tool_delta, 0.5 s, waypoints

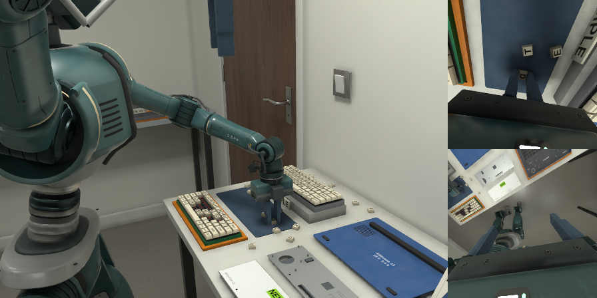R -6 48 600, 0 100 0, 10 0 -99, 110. L 104 584 1081, 1 100 -1, 94 0 33, 17. Base. Camera 599, -2 32 95, 100 6 0

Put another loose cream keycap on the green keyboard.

R500500500 L511490466500500500492 B500500500
